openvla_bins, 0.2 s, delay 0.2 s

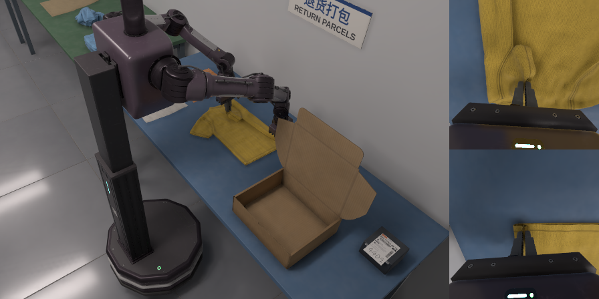R 266 -47 1794, 9 65 76, -79 51 -34, 4. L 19 -208 1924, 6 65 76, -79 50 -36, 4. Base. Camera 2042, 4 -71 -70

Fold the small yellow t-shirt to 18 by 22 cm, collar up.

127 128 129 128 128 128 14 126 130 129 128 128 128 0 128 128 128
